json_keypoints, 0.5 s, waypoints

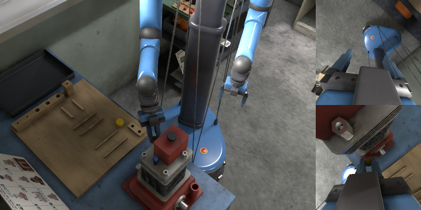R 534 -24 969, 34 28 -90, 62 -78 0, 20. L 160 216 891, 0 0 -100, 0 -100 0, 94. Base. Camera 1188 216 2040, -59 -21 -78, -35 93 2
{"right": {"points": [492.7, -56.9, 1076.3, 521.5, -7.7, 968.8, 546.6, -39.3, 968.6]}, "left": {"points": [160.1, 216.8, 1011.5, 160.2, 159.5, 891.6, 160.4, 273.5, 891.3]}, "base": [0.0, 0.0, 0.000]}

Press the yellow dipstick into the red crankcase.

{"right": {"points": [493.6, -55.4, 1022.4, 528.1, -15.5, 914.1, 540.4, -31.2, 914.1]}, "left": {"points": [160.2, 216.6, 1011.5, 160.4, 159.4, 891.6, 160.6, 273.4, 891.5]}, "base": [0.0, 0.3, 0.000]}
